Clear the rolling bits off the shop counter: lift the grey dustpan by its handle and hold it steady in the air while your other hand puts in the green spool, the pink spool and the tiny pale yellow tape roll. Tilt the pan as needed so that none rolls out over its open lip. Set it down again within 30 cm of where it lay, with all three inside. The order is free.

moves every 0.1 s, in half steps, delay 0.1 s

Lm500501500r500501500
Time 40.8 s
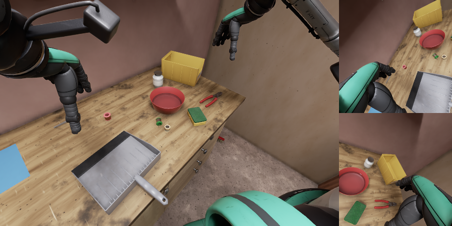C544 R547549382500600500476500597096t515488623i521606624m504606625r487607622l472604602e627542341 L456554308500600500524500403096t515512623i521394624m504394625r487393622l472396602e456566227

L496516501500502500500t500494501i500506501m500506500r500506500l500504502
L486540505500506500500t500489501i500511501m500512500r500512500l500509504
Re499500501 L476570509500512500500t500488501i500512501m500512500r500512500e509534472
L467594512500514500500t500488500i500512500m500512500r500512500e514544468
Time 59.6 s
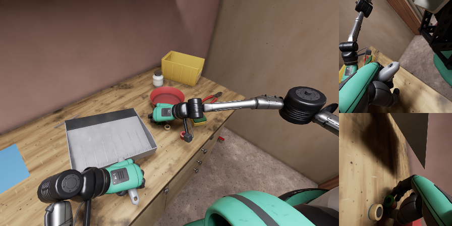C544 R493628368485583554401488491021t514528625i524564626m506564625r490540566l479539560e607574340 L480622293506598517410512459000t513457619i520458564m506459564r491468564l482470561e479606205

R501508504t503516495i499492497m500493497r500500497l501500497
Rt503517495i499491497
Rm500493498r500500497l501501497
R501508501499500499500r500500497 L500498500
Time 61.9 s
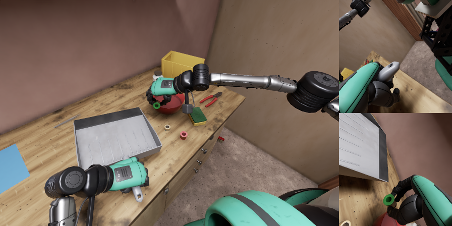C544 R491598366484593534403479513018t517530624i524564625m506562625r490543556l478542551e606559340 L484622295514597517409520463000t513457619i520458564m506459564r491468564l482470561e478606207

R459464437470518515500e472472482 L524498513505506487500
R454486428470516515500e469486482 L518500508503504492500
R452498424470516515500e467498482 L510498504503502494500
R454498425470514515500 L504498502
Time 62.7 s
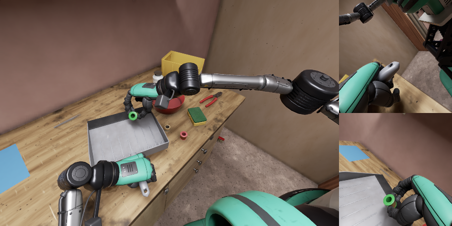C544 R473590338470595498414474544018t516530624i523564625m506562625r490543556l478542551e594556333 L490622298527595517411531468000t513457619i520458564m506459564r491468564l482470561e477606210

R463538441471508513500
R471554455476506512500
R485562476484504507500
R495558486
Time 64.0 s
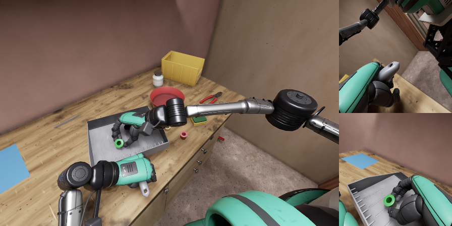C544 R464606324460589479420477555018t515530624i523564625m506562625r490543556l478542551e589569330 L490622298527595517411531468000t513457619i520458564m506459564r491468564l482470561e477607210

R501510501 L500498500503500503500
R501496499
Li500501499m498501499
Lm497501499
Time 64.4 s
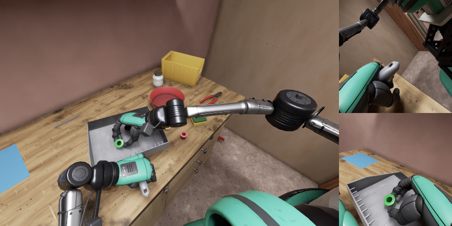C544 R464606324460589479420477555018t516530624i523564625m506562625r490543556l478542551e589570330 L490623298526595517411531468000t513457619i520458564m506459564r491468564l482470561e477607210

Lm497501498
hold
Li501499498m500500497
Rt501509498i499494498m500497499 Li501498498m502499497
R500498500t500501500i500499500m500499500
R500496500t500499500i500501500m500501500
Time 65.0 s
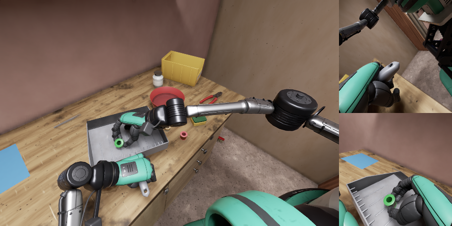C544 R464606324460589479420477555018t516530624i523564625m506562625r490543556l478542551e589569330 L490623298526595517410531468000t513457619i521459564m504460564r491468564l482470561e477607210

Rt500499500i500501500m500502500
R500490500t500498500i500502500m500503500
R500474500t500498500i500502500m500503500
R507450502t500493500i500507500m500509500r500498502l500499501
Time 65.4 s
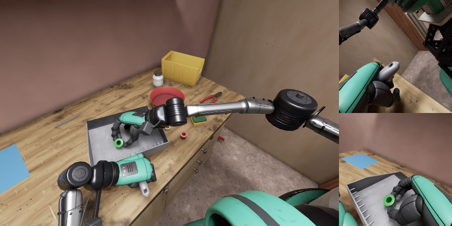C544 R464606324460589479420477555022t515528624i524566626m506564625r490543556l478542551e589569330 L490623298526595518410531468000t514457619i521458564m505460564r491468564l482470561e477607210

R518428508501500499500t500488500i500512500m500514500r500499504l500499503
R539422518502500496500t500487500i500513500m500514500r500498507l501497504e536440521
R567442530500500494500m500509500l501499505e557444534
R592468542502500493500r500500504 L501496499501500501500
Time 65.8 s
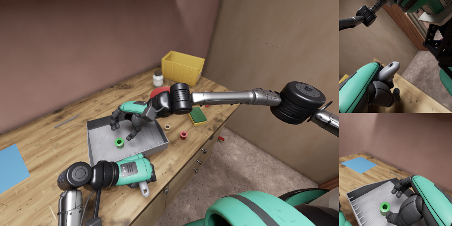C544 R467593325461590479420478555046t515517624i524578626m506577625r490541560l478540554e592562332 L490623298526595518410531468000t514457619i521458564m505460564r491468564l482470561e477607210

R603488548502500493500r500500502l500499503
R605496549503498492500r500500502l500500502
R603500548502498490500l500500502
R605500547502498490500r500500502 L500498500
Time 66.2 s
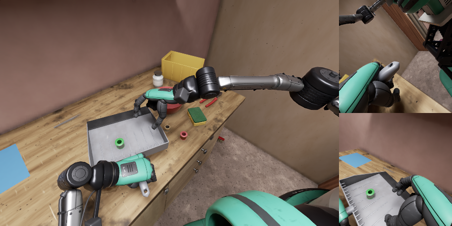C544 R487589334465592481419480555054t515512624i524582626m506581625r490541564l479539558e609557340 L490622298526595517411531468000t514457619i521458564m505460564r491468564l482470561e477607210

R605500547503500492500r500499501e594508521
R602508546503500492500e592516515
R598526545502500490500e586522509
R588550540502500490500
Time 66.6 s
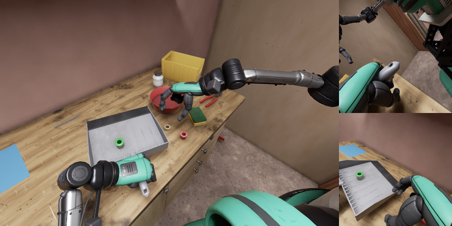C544 R507589344470594483418483554054t515512624i524582626m506581625r490540566l479539559e627557345 L490622298526595517410531468000t514457619i521458564m505460564r491468564l482470561e477606210

R567576530500498492500
R543590520502498493500
R525592512502500493500
R513580505502500493500
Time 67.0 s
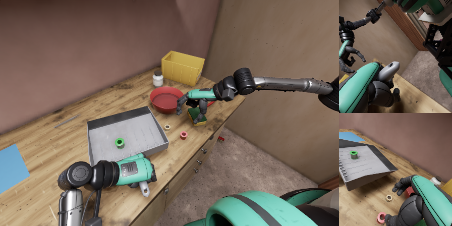C544 R521603351475595484417487554054t515512624i524582626m506581625r490540566l479539559e640564345 L490622298526595517410531468000t514457619i521458564m505460564r491468564l482470561e477606210

R507562502
R503542500502500496500
R501520501
hold
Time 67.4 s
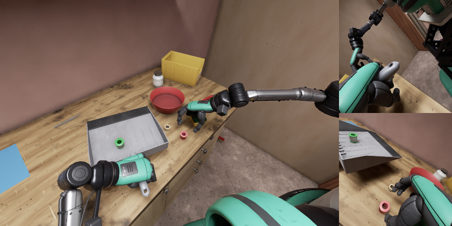C544 R523616351478596485416490554054t515512624i524582626m506581625r490540566l479539559e640569345 L490622298526595517410531468000t514457619i521458564m505460564r491468564l482470561e477606210

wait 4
R501498499
hold
hold
hold
R496516496t500505500i500496499m500496500
R490534493t500511500i500490499m500490500
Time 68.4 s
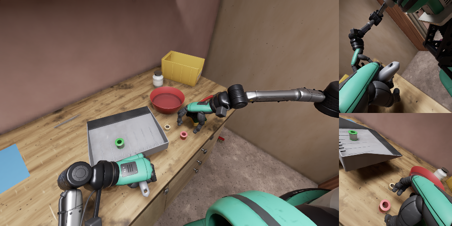C544 R523617351479597485416490554054t515512624i524582626m506581625r490540566l479539559e640569345 L490622298526595517410531468000t514457619i521458564m505460564r491468564l482470561e477606210

R488546490t500512500i500488500m500488500
R488544490t500510500i500489500m500488500
R492538491t500509500i500489500m500489500
R494530494t500508500i500495500m500495500
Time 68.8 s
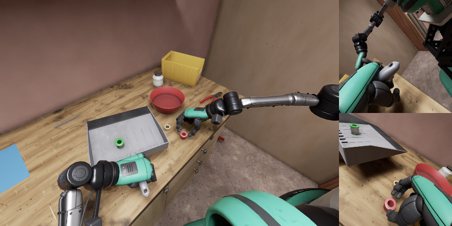C544 R521624350479597485416490554030t515524624i524569625m506569625r490540566l479539559e638573345 L490622298526595517410531468000t514457619i521458564m505460564r491468564l482470561e477606210

Rt500498500i500501500m500499500
R500510497t501505499i499499500m500498499
Rt501511497i499495499m500494498r500500497l500500498
Rt502516495i499492498m500492497l501500497
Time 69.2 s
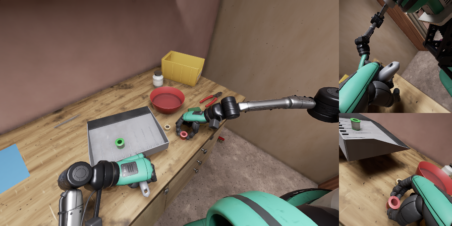C544 R520628349479597485416490554024t515526624i524566625m506565625r490540566l479539559e637575345 L490622298526595517410531468000t514457619i521458564m505460564r491468564l482470561e477606210

Rr500500497
Rt501517495i499492497m499491497r500500497l501501497
Rt501516496i499492498r500500497
R499490499r500500497l500500498
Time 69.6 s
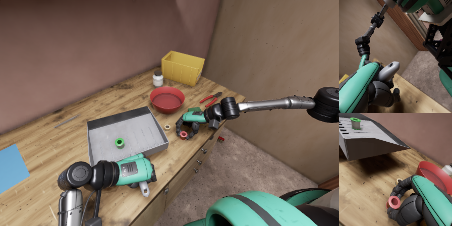C544 R520628349479597485416490554021t516528624i524564625m506564625r490540562l479539556e637575345 L490622298526595517410531468000t514457619i521458564m505460564r491468564l482470561e477606210

R499468499r500500497l500500498
R499438499501498501500
R499408499503498503500
R493390496504498502500r499501498l500501498
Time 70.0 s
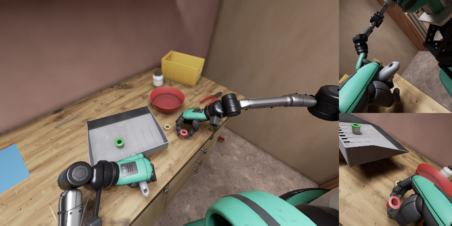C544 R520623349479597485416490554021t516528624i524564625m506564625r491540558l479540553e637572345 L490623298526595517410531468000t514457619i521458564m505460564r491468564l482470561e477606210

R483384491504496502500
R466390485504496502500
R447400479506496503500r500502499l500501499
R427422470506496503500
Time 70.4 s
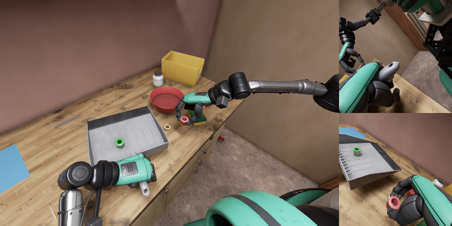C544 R517601348478597488415487551021t516528624i524564625m506564625r490541557l478541551e634562345 L490622298526595517410531468000t514457619i521458564m505460564r491468564l482470561e477606210

R409454462504496502500
R396480458504496502500
R389494456506496503500
R392502456506496503500
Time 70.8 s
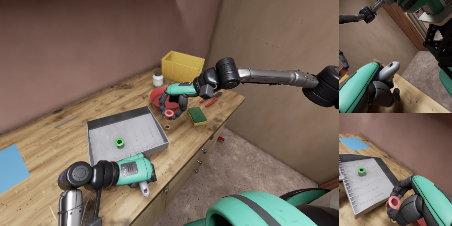C544 R500590341477597490414485548021t516528624i524564625m506564625r490542556l478542551e617556343 L490622298526595517410531468000t514457619i521458564m505460564r491468564l482470561e477606210

R398514459506498503500
R412530465504498504500
R434548474504498504500
R461560485504498504500
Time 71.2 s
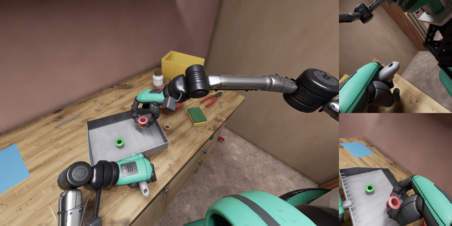C544 R479592333476597492413482546021t516528624i524564625m506564625r490542556l478542551e597557335 L490622298526595517410531468000t514457619i521458564m505460564r491468564l482470561e477606210

R483560494t500516495r500501500
R496550498501500501500
R500536500
R500522500
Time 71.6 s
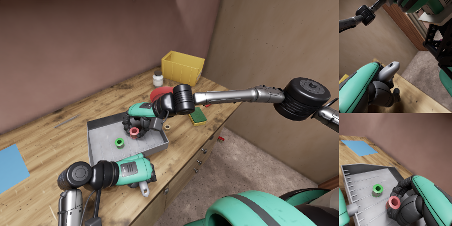C544 R474604331475597494413480545021t515528624i524564625m506564625r490543556l478542551e593562332 L490622298526595517410531468000t514457619i521458564m505460564r491468564l482470561e477606210

hold
hold
hold
hold
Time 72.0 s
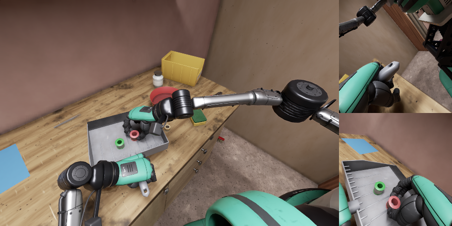C544 R473606331475597494413480545021t515528624i524564625m506564625r490543556l478542551e592563332 L490623298526595517411531468000t514457619i521458564m505460564r491468564l482470561e477606210

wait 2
L500496500504500502500
R503500500
hold
L501498499
R500500500
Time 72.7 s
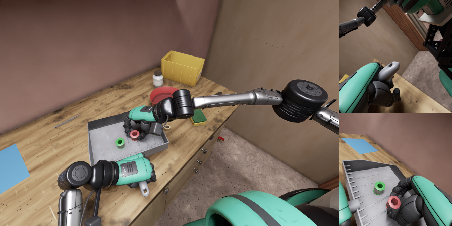C544 R474606331475597494413480545021t515528624i524564625m506564625r490543556l478542551e593563333 L490623298527595517411531468000t514457619i521458564m505460564r491468564l482470561e477606210

Rt499512497i499494498m500494498
Rt500504499i500498499m500498499
R501498499t500499500i500501500m500501500
Rt500499500i500501500m500501500
R500494500t500499500i500502500m500502500
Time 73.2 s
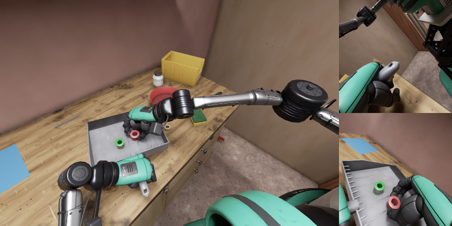C544 R474607331475597494413480545023t515526624i524565625m506564625r490543556l478542551e593563333 L490623298527595517411531468000t514457619i521458564m505460564r491468564l482470561e477606210

R500478500t500498500i500502500m500502500
R501456501t500495500i500507500m500507500r500499501l500499501
R514430512500504497500t500489500i500511500m500512500r500500503l501497503
R528418526500508494500i500511500m500511500r500499504l500499504
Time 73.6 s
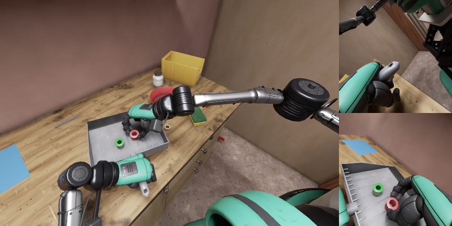C544 R474603331475597494413480545029t515524624i524569625m506568625r490543556l478541551e593561332 L490623298527595517411531468000t514457619i521458564m505460564r491468564l482470561e477606209

R550434549500514492500r500497504l500499503
R569464570500520489500r500498505l500500505
R581486580500522486500r500499505
R583498581500522486500l501500504
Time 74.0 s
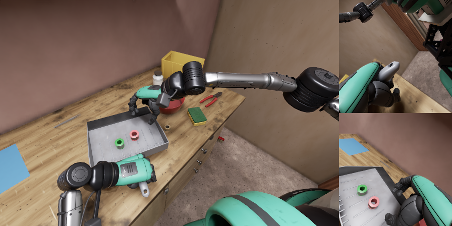C544 R483590340480598496416485553049t515514624i524579625m506579625r490540562l478539555e599554335 L490623298527595517411531468000t514457619i521458564m505460564r491468564l482470561e477606209

R576518577500522486500r500500502
R568542568500522486500r500500501
R550574549500522486500r500500501
R532596531500522486500
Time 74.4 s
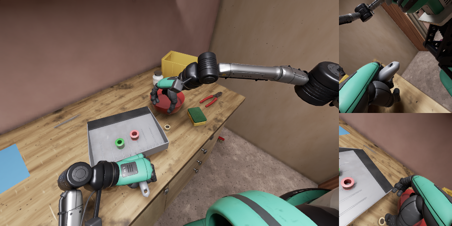C544 R498594356488599499424492565050t515514624i524579625m506579625r490540565l479539559e608553339 L490623298527595517411531468000t514457619i521458564m505460564r491468564l482470561e477606209

R515600516502520487500
R507590507502518490500e480552499
R503570503500514492500e482560498
R503554500500510494500e484554498
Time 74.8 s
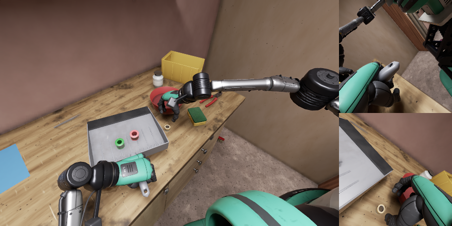C544 R503612360497600500434498575050t515514624i524579625m506579625r490540566l479539559e607560340 L490623298527595517411531468000t514457619i521458564m505460564r491468564l482470561e477606210

R501526501502506496500e490528496
hold
hold
hold
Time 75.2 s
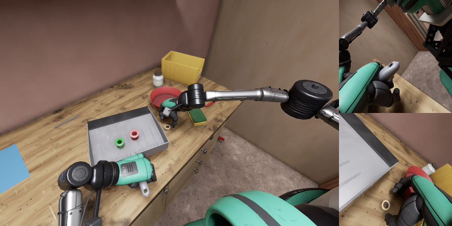C544 R503620361500600500438500578050t515514624i524579625m506579625r490540566l479539559e605567339 L490622298527595517411531468000t514457619i521458564m505460564r491468564l482470561e477606210

hold
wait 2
R499496499
hold
hold
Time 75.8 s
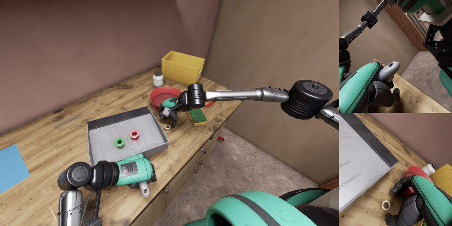C544 R503620360500600500438500578050t515514624i524579625m506579625r490540566l479539559e605567339 L490623298527595517411531468000t514457619i521458564m505460564r491468564l482470561e477606210

hold
R501516499t500503500i500497500m501497500
R501532499t500509500i500492500m501492500
R501544499t500512500i500488500m500488500e500534500
R501542501t500511500i500488500m500488500e501542499
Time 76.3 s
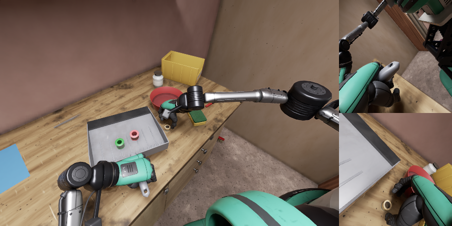C544 R503622360500600500438500578044t515517624i524576625m507576625r490540566l479539559e605568339 L490623298527595517411531468000t514457619i521458564m505460564r491468564l482470561e477606209

R501538501t500510500i500489500m500490500e500538497
R501526501t500508500i500495500m500495500
R500514497t500499500i499497500m500497500
Rt500503499i499497499m500498499r500500499
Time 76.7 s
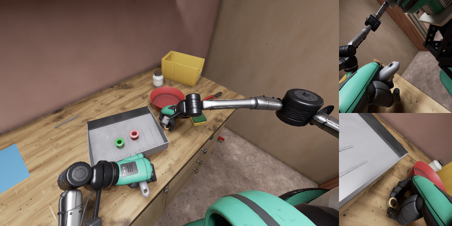C544 R503630361500600500438500578020t515528625i524563626m506563625r490540566l479539559e605575339 L490622298527595517411531468000t514457619i521458564m505460564r491468564l482470561e477607210

Rt501510497i499494498m500495498r500500497l500500497
Rt502517495i499493497m500494497
Ri499494498r500500497
Rt501517495i499492498m499493498r500500497l501501498
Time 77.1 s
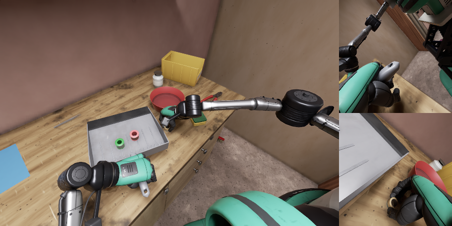C544 R503630361500600500438500578018t515529624i524562625m506562625r490540563l479539557e604575339 L490623298527595517411531468000t514457619i521458564m505460564r491468564l482470561e477607210

Rr500500497l501501498
R501492499t501516496r500500497l501501498
R501472499r500500497l500500498
R500442500500496503500
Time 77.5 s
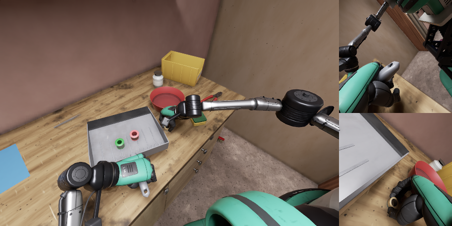C544 R503630360500600500438500578017t515529624i524562625m506562625r490540560l479540555e605575339 L490623298527595517411531468000t514457619i521458564m505460564r491468564l482470561e477607210

R500414500501492504500r500501498l500500498
R497398497503486506500
R493390493503484506500
R485390490503484506500m500492497r499501499l500501499e501440499
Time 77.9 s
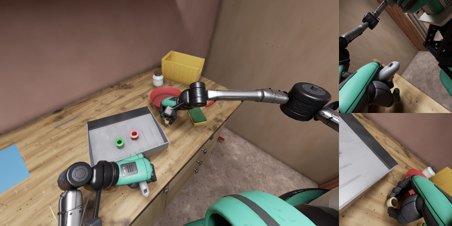C544 R502615360498600501434498575017t515530624i524562625m506562625r491541558l479540552e607568340 L490623298527595517411531468000t514457619i521458564m505460564r491468564l482470561e477607210

R474394484504484504500e490434490
R455412473506484506500e472432479
R435438460504484507500r500501499l500501499e453456470
R419474450504484507500e439484464
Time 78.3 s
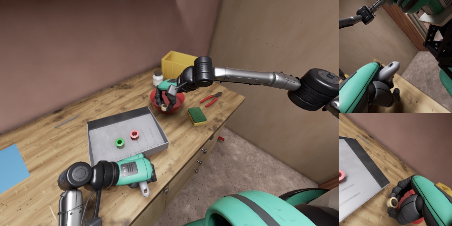C544 R497595357494600504426493567017t515530624i524562625m506562625r490542557l478541552e605556338 L490622298527595517411531468000t514457619i521458564m505460564r491468564l482470561e477607210

R415504448503484506500
R429532457503486506500
R453552470503490506500
R474560484503494506500
